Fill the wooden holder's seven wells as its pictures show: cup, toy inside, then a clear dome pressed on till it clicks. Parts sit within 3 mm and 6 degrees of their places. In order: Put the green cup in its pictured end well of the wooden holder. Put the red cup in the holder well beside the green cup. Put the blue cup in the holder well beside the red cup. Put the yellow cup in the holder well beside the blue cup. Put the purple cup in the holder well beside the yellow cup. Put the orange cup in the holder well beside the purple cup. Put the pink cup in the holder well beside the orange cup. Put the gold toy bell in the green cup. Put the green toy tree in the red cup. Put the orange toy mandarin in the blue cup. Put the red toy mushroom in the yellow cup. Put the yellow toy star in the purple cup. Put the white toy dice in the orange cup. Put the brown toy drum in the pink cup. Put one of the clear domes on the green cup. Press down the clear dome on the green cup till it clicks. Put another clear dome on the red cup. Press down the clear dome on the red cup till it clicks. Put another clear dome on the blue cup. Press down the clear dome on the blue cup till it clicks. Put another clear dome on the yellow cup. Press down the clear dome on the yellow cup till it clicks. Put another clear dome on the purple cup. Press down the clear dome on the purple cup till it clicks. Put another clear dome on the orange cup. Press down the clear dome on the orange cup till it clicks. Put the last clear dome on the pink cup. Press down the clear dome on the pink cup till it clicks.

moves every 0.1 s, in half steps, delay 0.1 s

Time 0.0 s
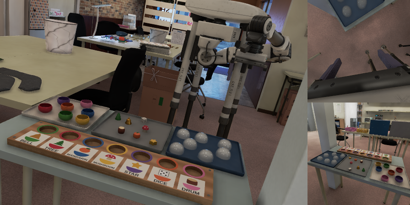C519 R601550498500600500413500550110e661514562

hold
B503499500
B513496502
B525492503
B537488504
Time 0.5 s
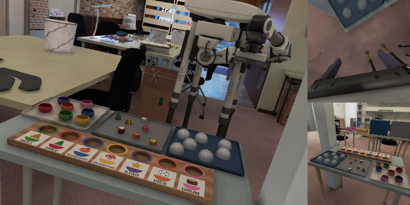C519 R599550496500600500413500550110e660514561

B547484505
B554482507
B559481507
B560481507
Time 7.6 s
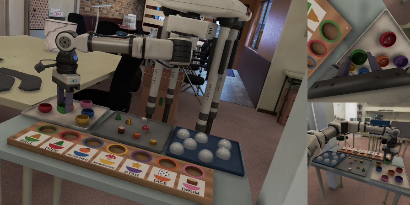C519 R436590457501600500429500571048e527525467

R491494411500476500500
R489502414499476502500e469510505
R492510424499474502500e465512505
R493516437500474500500e465512508
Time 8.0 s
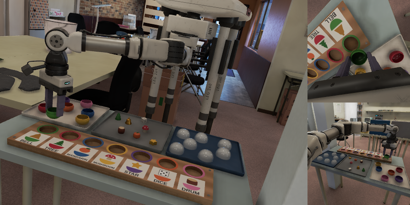C519 R434589439500600500418500557048e521527468

R496520461500480500500
R498516482497488500500
R499510494
hold
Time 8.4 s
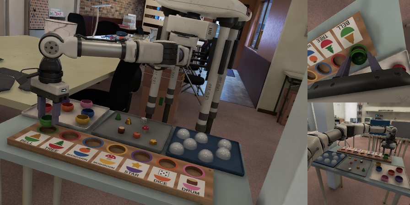C519 R433592431500600500411500546048e516529469

R500502500500500500500
hold
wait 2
R500510500
R500520500
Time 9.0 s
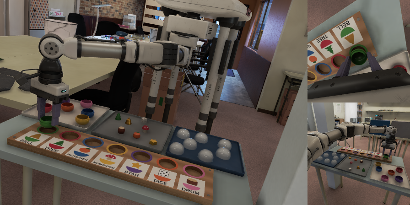C519 R433593431500600500411500546048e516530469

R500524500
R501522498
R500516500
R500510500
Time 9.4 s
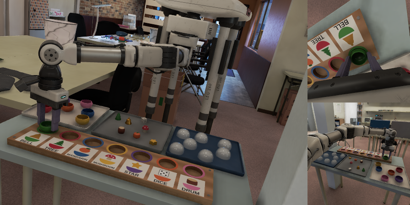C519 R433598431500600500411500546048e516532469

hold
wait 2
R500500500500500500508
hold
hold
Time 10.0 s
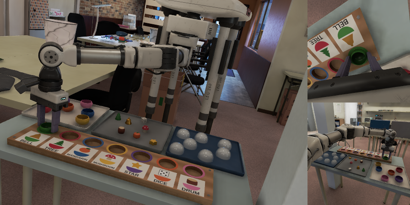C519 R433598431500600500411500546048e516533469

hold
hold
hold
R500484500
R497468508
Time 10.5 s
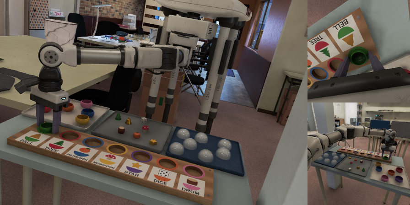C519 R433598431500600500411500546056e516533469

R485460536
R470462567e495472504
R457472590e485472507
R453486599e480484508
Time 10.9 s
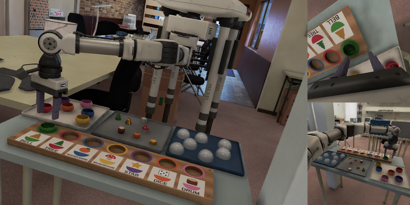C519 R429590441500600500411500546056e516528469

R453498602e474490509
R455504600e469498510
R459510591e468498512
R466514574
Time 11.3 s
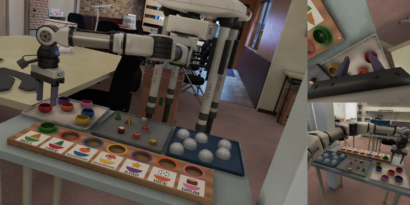C519 R419590463500600499411501546056e510526471

R480516547
R488514524
R495510511
hold
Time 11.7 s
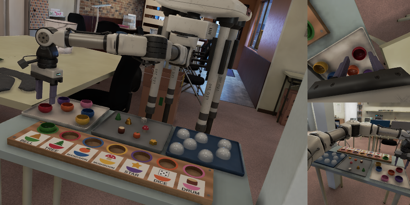C519 R415593472500600500411500546056e506526473

hold
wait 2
R500512500500500500497
R500522500500500500496
R500528500
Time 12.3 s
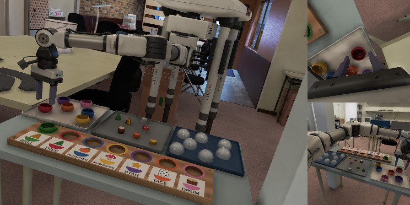C519 R415594473500600500411500546056e506527473

R500524500
R500518500
R500510500
R500504500
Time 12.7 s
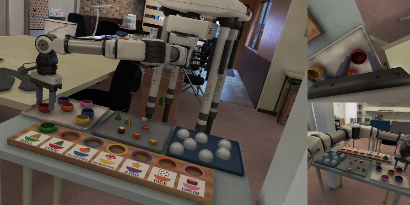C519 R415599473500600500411500546052e505530473

hold
R500500500500500500497
R500500500500500500496
R500500500500500500497
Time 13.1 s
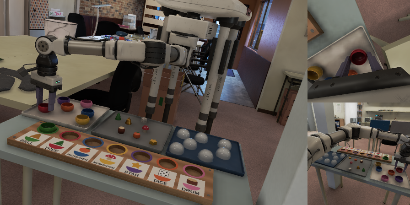C519 R415600473500600500411500546050e505531473

hold
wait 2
R500486500
R502470497
R518456478e515476496
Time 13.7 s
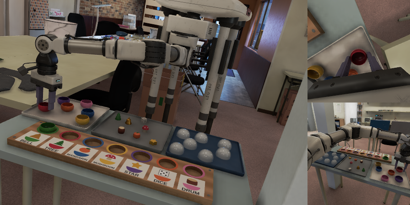C519 R415597473500600500411500546048e506530473

R536450459e533468491
R551460441e546476486
R558476431e550492484
R563490424e552496485
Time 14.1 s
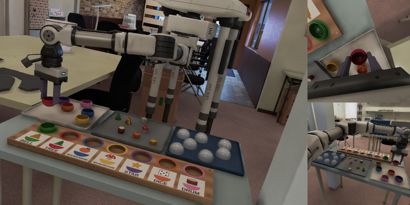C519 R423589463500600500411500546048e512525471

R564496423e552496488
R567498422e550500488
R565500424e546504490
R564504423e542506493
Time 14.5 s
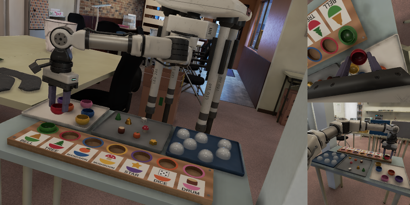C519 R437588446500600500411500546048e524524468

R563508424e536508494
R555514436e526510494
R544520448e518510495
R528520466e512512496
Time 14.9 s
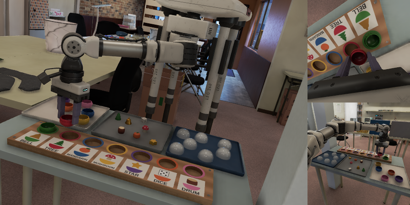C519 R449590430500600500411500546048e532526467

R513518485
R503510495
hold
R500500500
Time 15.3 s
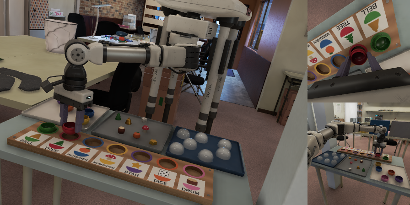C519 R452593427500600500411500546048e534528466

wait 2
R500510500
R500520500
R500524500
R500520500
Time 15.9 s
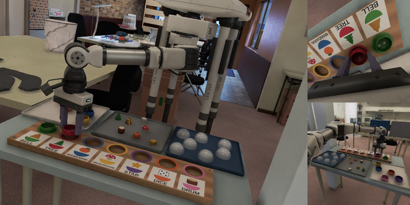C519 R452596427500600500411500546048e534530466

R500514500
R500508500
R500504500
hold
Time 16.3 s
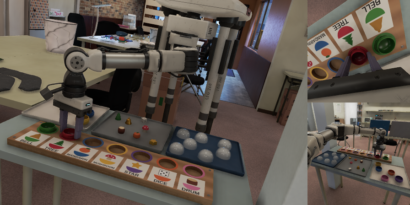C519 R452598427500600500411500546048e534531466

hold
R500500500500500500508
hold
hold
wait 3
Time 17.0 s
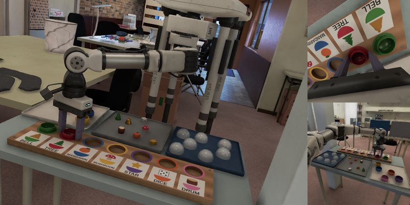C519 R452598427500600500411500546056e534531466

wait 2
R500486500
R501472506
R501462530e513472502
R502460560e525464503
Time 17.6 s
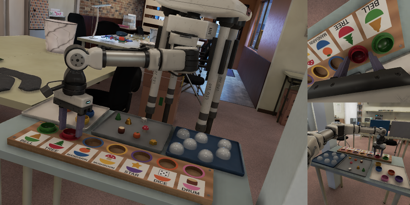C519 R452596427500600500411500546056e534530466

R502470582e532472503
R501484593e532480503
R502496599503500500500e525484503
R502498599e518486503
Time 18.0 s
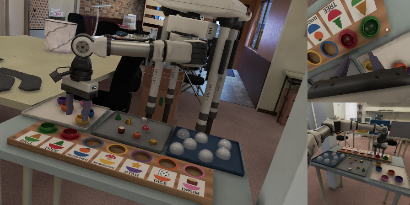C519 R452589444500600500411500546056e541524466

R501502600e513490502
R503506597e510490502
R502510584
R501514569
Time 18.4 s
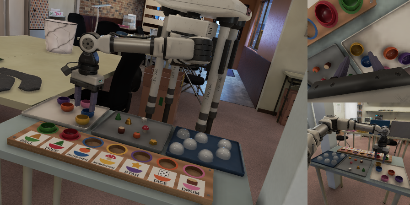C519 R453590465500600500411500546056e544521467

R500516546
R500514524
R500508510
R500504503
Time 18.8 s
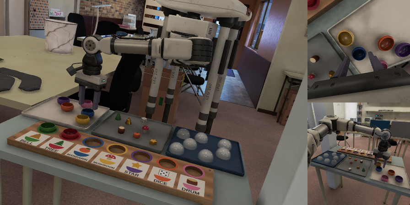C519 R454592476500600500411500546056e544522467

hold
hold
hold
R500512500500500500497
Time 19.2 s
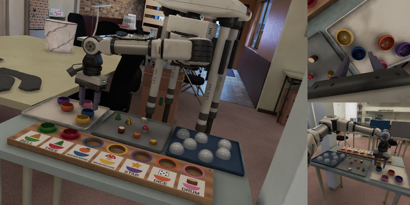C519 R454593476500600501411500546056e544522467

R500522500500500500496
R500526500
R500524500
R500518500
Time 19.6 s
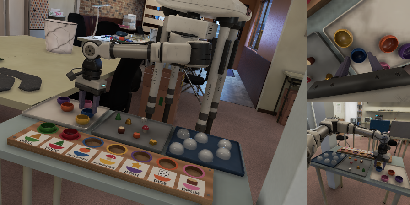C519 R454597476500600501411500546052e544524466

R500510500
R500504500
hold
R500500500500500500497
R500500500500500500496
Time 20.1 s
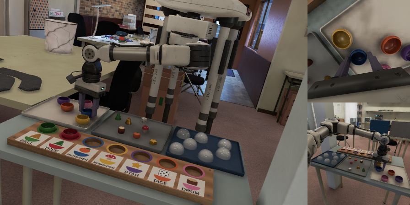C519 R454599476500600501411500546052e543526466

hold
R500500500500500500497
hold
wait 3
R500486500e499488502
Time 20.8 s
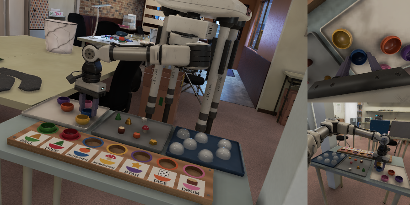C519 R454599476500600501411500546048e543526466

R502472497e502478504
R508456479
R514448459
R521458434
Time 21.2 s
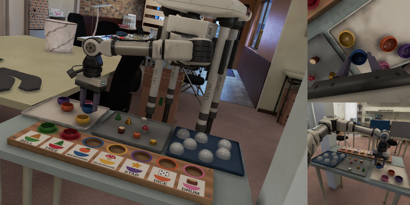C519 R455592473500600501411500546048e545522467

R528476415
R531490407e520498502
R531496407
R530498409
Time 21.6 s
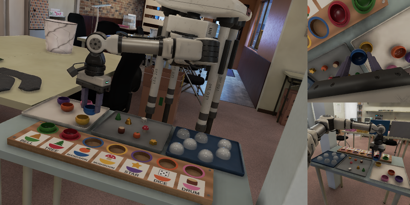C519 R460587455500600501411500546048e550521468

R531502407
R532506405e501510498
R531508410e498508499
R528512422
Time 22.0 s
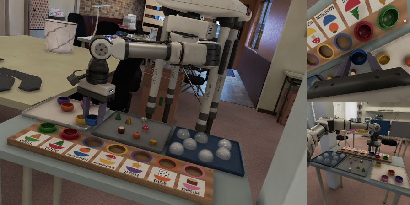C519 R467588434500600501411500546048e552524467

R522518437
R513520460
R507518480
R500510493
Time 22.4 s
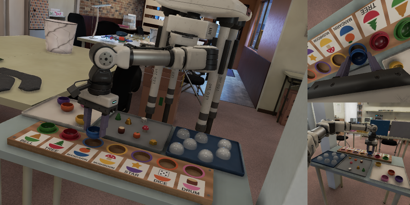C519 R471592423500600501411500546048e550527467

R498504499498498499500
hold
hold
hold
R500510500
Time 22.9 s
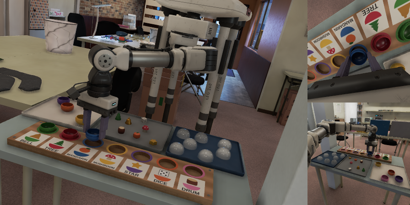C519 R471593422501600500411500546048e550528466

R500520500
R500524500
R499520502
R499514502
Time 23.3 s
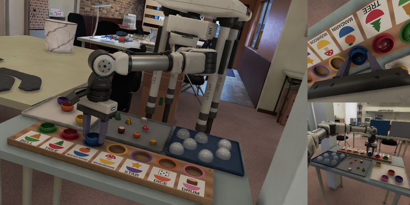C519 R471597422501600501411501546048e550530466

R500508500
hold
hold
R500500500
hold
R500500500500500500507
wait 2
